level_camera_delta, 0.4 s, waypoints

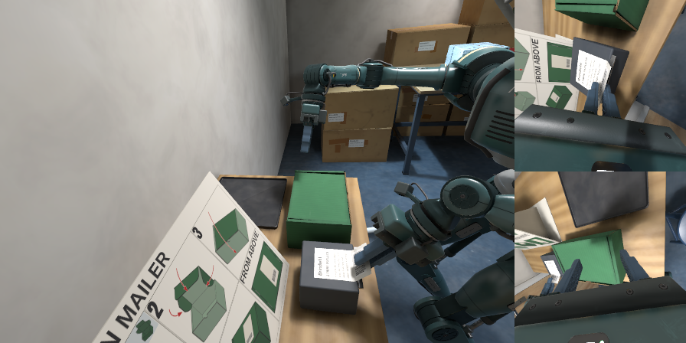R 105 364 711, -22 89 -39, 19 43 88, 69. L 162 434 350, -63 77 13, 75 64 -15, 9. Base. Camera 1334, -6 52 85, 99 11 0

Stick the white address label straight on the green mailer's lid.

R500500500500500500500 L500500500500500500491 B500500500
